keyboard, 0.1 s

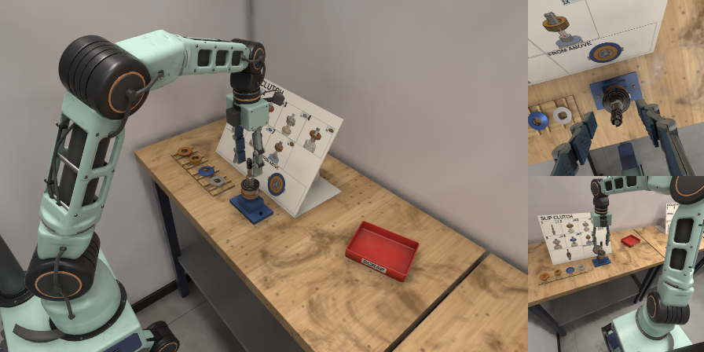R -41 558 779, 0 100 0, 61 0 -79, 62. Base. Camera 722, 0 61 79, 100 0 0

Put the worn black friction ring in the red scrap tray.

> f11
